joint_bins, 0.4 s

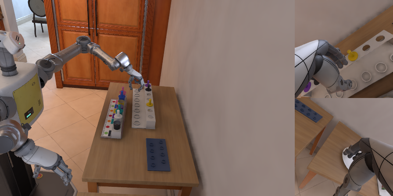R joints -15 89 38 130 -97 78 -143, 407 -387 226, 0 0 -100, 100 0 0, 104, tips 9 -10 133, 25 112 135, 7 113 135, -11 113 131. L joints 65 91 -66 118 68 -57 58, 632 424 183, -2 -4 -100, -100 -8 2, 40, tips 14 -23 134, 25 -79 135, 7 -79 135, -11 -43 71. Torso joints 706. Base. Camera 728 -885 908, 0 86 -52, 99 6 10

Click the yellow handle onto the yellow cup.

128 128 128 128 128 128 128 255 128 128 128 128 128 128 128 128 128 128 128 128 134 82 125 75 116 123 117 98 128 128 128 128 128 128 128 128 128 128 128 128 128 128 128 128
